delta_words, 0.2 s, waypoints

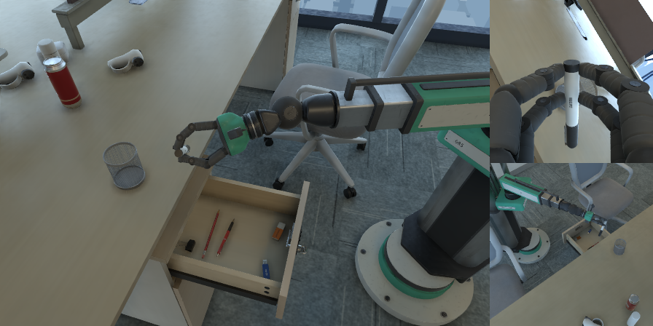R -142 519 515, -94 23 -25, -34 -74 58, 11, tips 18 -13 146, 18 14 146, -18 14 146, -18 -14 146. Camera 1428, -1 74 68, 100 1 0

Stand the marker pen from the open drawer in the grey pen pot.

R left 60 up 40 away 20 tipnear 20 ccw 2 tipleft 2 close 11t500513494i500481491m500482492r500518492
